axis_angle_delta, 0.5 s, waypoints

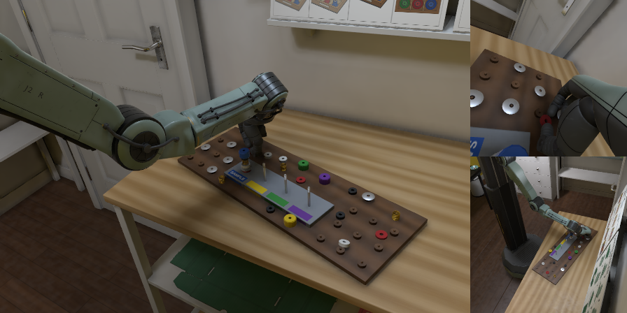R 687 169 819, 0 0 -100, 32 95 0, 6, tips 22 37 129, 25 72 131, 8 52 82, -13 48 73. Base. Camera 142 -632 1473, 43 70 -57, 80 -58 -12

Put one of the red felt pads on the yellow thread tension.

position: -0.1 -0.1 0.7; rotation: 0.95 0.32 -0.02 0.5; gripper: 0.0; thumb: 0.1 0.3 -0.1; index: 0.0 -0.3 -0.1; middle: 0.0 0.1 -0.3; ring: 0.0 0.2 -0.4
base: 0.0 0.0 0.0
